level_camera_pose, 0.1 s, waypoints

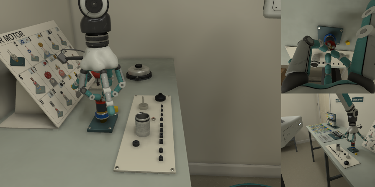R -115 274 622, 0 100 0, 80 0 60, 14, tips 0 -15 133, 111 -36 131, 9 12 133, -8 12 133, -109 -35 133. Camera 1212, -1 39 92, 100 3 0
R471568405500600500580500560014t500500500i500500500m500500500r500500500l500500500

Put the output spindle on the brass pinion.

R471565405500600500580500560014i502500498r499499500l496499496
